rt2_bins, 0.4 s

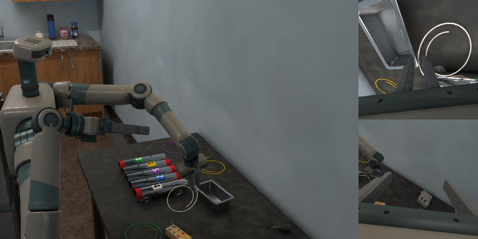R 393 -429 575, 92 25 -29, 35 -86 37, 128. L 710 -39 84, 21 27 -94, -94 -20 -27, 19. Base. Camera 270 -1503 1085, 22 89 -40, 97 -23 2

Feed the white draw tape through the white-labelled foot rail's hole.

0 128 128 128 128 128 128 0 128 128 128 129 127 128 255 128 128 128
